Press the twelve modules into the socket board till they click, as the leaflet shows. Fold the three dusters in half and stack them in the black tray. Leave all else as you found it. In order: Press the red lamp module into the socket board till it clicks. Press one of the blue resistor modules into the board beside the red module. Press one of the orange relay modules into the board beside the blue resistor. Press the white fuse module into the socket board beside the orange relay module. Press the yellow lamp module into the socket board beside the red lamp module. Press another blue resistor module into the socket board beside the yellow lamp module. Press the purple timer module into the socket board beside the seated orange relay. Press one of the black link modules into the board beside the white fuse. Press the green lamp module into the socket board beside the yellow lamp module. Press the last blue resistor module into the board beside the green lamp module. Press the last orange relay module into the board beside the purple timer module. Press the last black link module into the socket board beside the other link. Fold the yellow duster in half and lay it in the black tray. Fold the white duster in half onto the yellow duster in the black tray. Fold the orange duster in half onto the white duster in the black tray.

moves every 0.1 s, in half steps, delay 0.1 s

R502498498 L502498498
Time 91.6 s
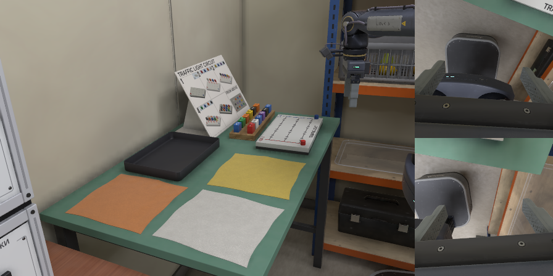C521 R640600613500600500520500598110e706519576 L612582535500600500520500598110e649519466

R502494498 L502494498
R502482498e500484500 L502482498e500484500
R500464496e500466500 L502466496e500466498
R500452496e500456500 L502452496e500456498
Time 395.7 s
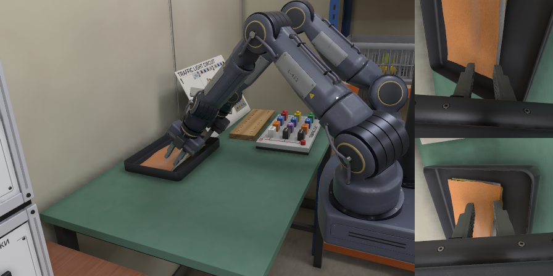C521 R492625574448582525573558464026e571518541 L470625531449582525574557464026e540521477

R521474490 L521474490
R521472488 L521472488
R519470490 L519470490
R517468492 L517468490
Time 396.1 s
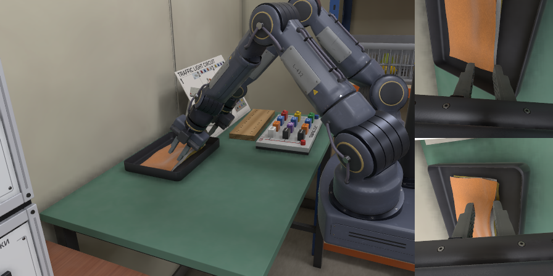C521 R496619572448582525573558464026e576512539 L474619528449582525574557464026e544515474

R513466493 L513466493
R509464495 L511464495
R504462496 L506464497
R504464496 L504464496
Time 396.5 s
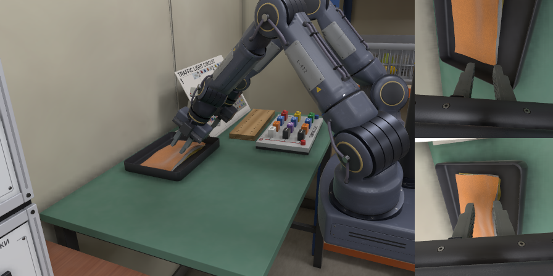C521 R498613572448582525573558464026e580509539 L476613528449582525574557464026e546512471

R504466496 L504466496
R504468496 L504468498
R504474498 L504474498
R504482498 L502482498
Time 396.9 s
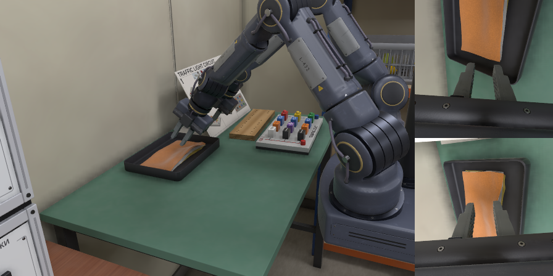C521 R499606571448582525573558464026e584505539 L477606527449582525574557464026e547509467

R502490498 L502490498
hold
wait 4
R500498496 L500500496
hold
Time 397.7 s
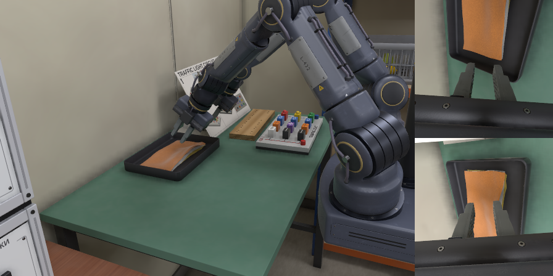C521 R499604571448582525573558464026e586504539 L477604527449582525574557464026e547508465

hold
hold
R509492493 L509490493
R519482488500500498507e520488498 L520482484500500500507
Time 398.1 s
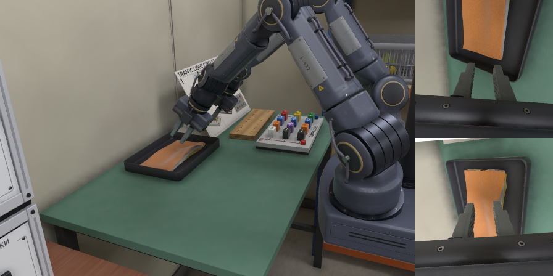C521 R499604570448582525573558464026e586504538 L477604527449582525574557464026e547507465

R536470480498500496500e536478500 L533470473498500496500
R547462475497500492523e548474503 L542460466497500492523
R558456468494500483500 L553454457493500485500
R564456464490500477540 L559456452490500479534
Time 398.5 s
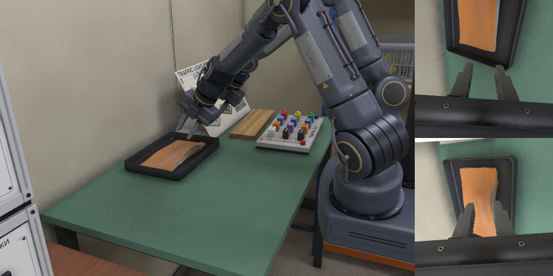C521 R506598566452584523576554463032e593500538 L484598521452585524576553463039e550503459

R568462461488500477500 L564462448489500475500
R573470457487500475529 L566468444487500475522
R577478456487500475500 L568478441487500475500
R579486458489500475518 L569486439489500475519
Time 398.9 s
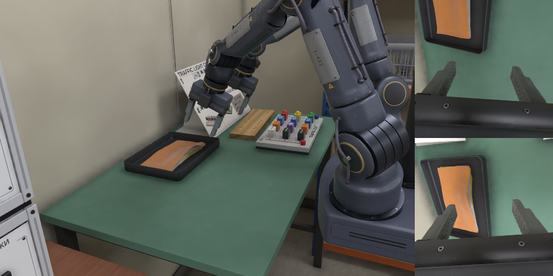C521 R521591558467593516583537459082e605495540 L497591510467593516584537459083e552497444

R579492456489500475500 L571492439489500475500
R579494454489500475513 L571494439487500475513
R579494454489500475500 L571496439487500475500
R579494456486500476500 L571498439489500475500
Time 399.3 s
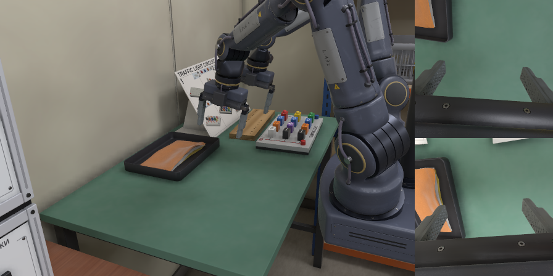C521 R537589549484598508588518457110e614493540 L511589497484598508588518457110e556495434

R575496457488500477500 L566496440488500477500
R566496463490500479500 L558496448490500481500
R551496471 L544496460493500487500
R536496480496500496500 L531498473
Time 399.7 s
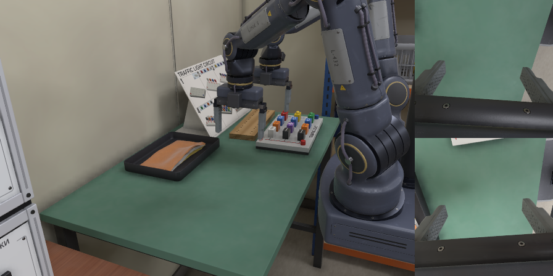C521 R551588541498600501590502456110e620492541 L524588486499600501590501456110e559494426

R519498490 L518498486
hold
hold
hold
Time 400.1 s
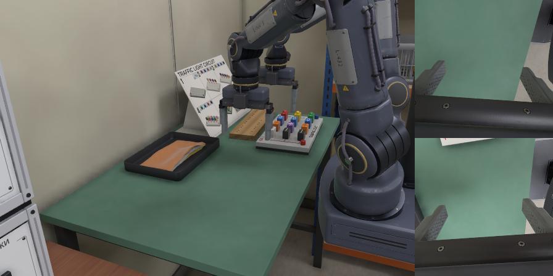C521 R554588539499600500590501456110e624492541 L527588483500600500590500456110e561493423

hold
hold
hold
hold
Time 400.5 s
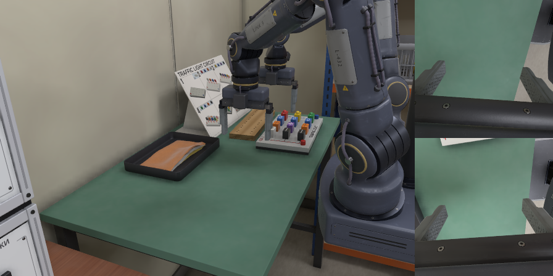C521 R554588539499600500590500456110e624492541 L527588483500600500590500456110e561493423

hold
hold
hold
hold
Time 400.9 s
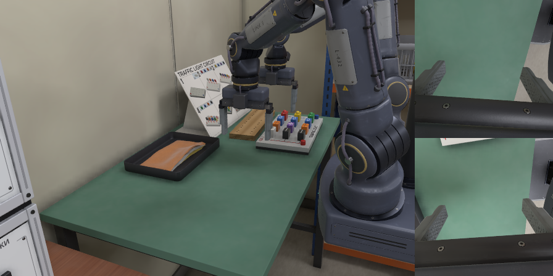C521 R554588539499600500590500456110e624492541 L527588483500600500590500456110e561493423

done
